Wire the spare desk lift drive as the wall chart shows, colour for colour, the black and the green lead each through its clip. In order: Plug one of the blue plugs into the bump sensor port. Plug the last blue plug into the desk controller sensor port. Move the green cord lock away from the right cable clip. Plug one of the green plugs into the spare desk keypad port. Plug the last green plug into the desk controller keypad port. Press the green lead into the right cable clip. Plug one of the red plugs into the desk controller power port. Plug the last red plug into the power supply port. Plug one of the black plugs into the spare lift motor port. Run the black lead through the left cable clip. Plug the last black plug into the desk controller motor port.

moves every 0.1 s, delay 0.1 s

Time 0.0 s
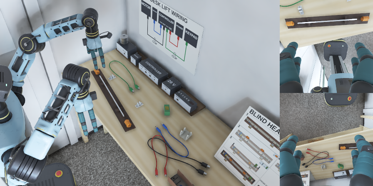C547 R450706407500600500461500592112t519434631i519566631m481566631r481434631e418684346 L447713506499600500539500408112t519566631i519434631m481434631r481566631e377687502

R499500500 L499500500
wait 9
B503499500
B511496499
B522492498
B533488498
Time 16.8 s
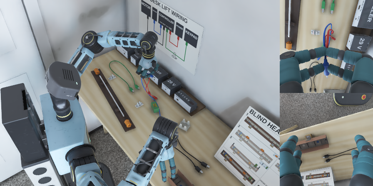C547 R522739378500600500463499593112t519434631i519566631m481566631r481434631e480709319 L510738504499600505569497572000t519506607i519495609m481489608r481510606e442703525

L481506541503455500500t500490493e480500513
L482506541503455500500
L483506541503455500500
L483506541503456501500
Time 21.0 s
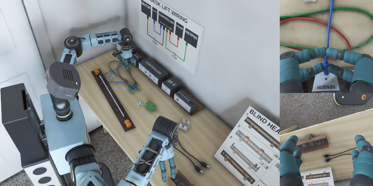C547 R522738379500600500463500593112t519434631i519566631m481566631r481434631e480709319 L478783574495600497445500583000t519506606i519495609m481489609r481510607e409728548

L500499499
L500499498t500501500r500499499
Lt500498499i500503497m500505496r500496497
Lt500494496i500510492m500512491r500489492
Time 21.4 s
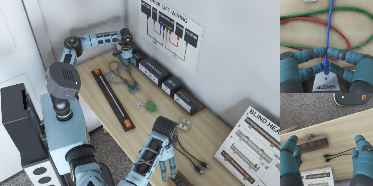C547 R522738379500600500463500593112t519434631i519566631m481566631r481434631e480709319 L478782574495600497445500583000t519508607i519494609m481488609r481512609e409728548

Lt500490492i500515486m500517485r500484486
Lt500494494i500510490m500513489r500487490
Lt500498498i500505495m500508494r500492495
Lt500501501i500500499m500503498r500497499
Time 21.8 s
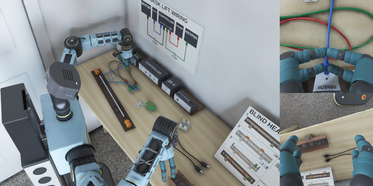C547 R522738379500600500463500593112t519434631i519566631m481566631r481434631e480709319 L478782574495600497445500583000t519506606i519496607m481490608r481510607e409728548

Lt500503502i500497501m500500499r500500501
Li500497501m500501499r500500499
Lt500502501r500499499
Lt500499500i500502499m500504498r500497498
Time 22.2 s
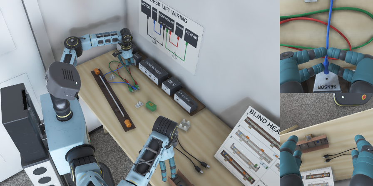C547 R522738379500600500463500593112t519434631i519566631m481566631r481434631e480709319 L478782574495600497445500583000t519509607i519493607m481489609r481512609e409728548

Lt500498500i500503499r500497498
Lt500497500i500504499m500503498
hold
L501498500500499500500t500499500i500501500m500501499r500498499
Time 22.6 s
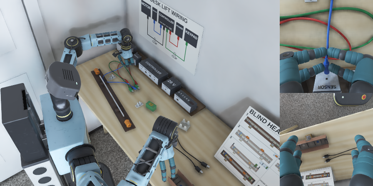C547 R522738379500600500463500593112t519434631i519566631m481566631r481434631e480709319 L478782574495600497445500583000t519508608i519495607m481489608r481512609e409728548

L502497500500498501500
L503497501499497501500
L503498501
L504499502
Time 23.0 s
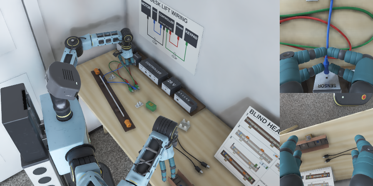C547 R522738379500600500463500593112t519434631i519566631m481566631r481434631e480709319 L479782574494600497444500583000t519508608i519494608m481489609r481512609e410727548

L504499503
L504499503
L504499503r500499499
hold
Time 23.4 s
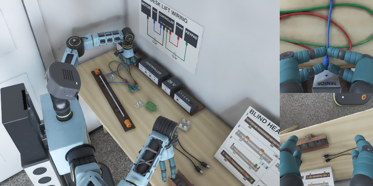C547 R522738379500600500463500593112t519434631i519566631m481566631r481434631e480709319 L480782575494600496443500582000t519508608i519494608m481490608r481511608e413727548

Lt500500501i500499501m500502501r500498501
Lt500499501m500504501r500496501
hold
Lt500498500m500504501r500496501
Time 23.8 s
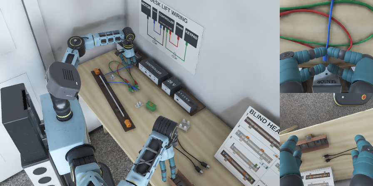C547 R522739378500600500463500593112t519434631i519566631m481566631r481434631e480709319 L481782575494600496443500582000t519508609i519494609m481492608r481509608e414727547

Lt500499498i500502498m500502498r500498498
Lt500495495i500509493m500509493r500491493
R499497499 L500497499t500493493i500513489m500512489r500488489
R499492499e501493501 L500492499t500496497i500507495m500507495r500493495e501491500
R499486499e501486501 L500485499t500500501i500501499m500501499r500499499e501484500
